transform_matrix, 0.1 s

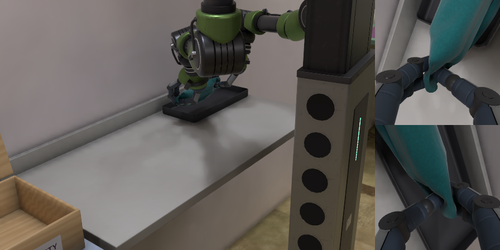R 370 -283 92, 62 5 -78, 74 -37 56, 0, tips 0 1 144, 12 10 150, -12 15 143. L 393 -86 93, 58 -21 -78, -81 -22 -54, 0, tips 0 3 144, 12 -9 150, -12 -15 143. Base. Camera -427 1131 642, 50 -77 -40, -84 -53 -3
right matrix: 0.260 0.738 0.623 0.370 0.927 -0.372 0.055 -0.283 0.272 0.563 -0.780 0.092; gripper: 0.000; thumb: 0.000 0.001 0.144; index: 0.012 0.010 0.150; middle: -0.012 0.015 0.143
left matrix: 0.059 -0.810 0.584 0.393 -0.953 -0.220 -0.208 -0.086 0.297 -0.544 -0.785 0.093; gripper: 0.000; thumb: 0.000 0.003 0.144; index: 0.012 -0.009 0.150; middle: -0.012 -0.015 0.143
base: 0.000 0.000 0.000

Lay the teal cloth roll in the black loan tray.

right matrix: 0.226 0.644 0.731 0.415 0.929 -0.368 0.037 -0.359 0.293 0.671 -0.682 0.093; thumb: 0.000 0.019 0.133; index: 0.012 -0.016 0.138; middle: -0.012 0.014 0.143
left matrix: 0.017 -0.732 0.682 0.440 -0.937 -0.249 -0.244 -0.161 0.348 -0.635 -0.690 0.093; thumb: 0.000 -0.015 0.134; index: 0.012 0.016 0.138; middle: -0.012 -0.012 0.142
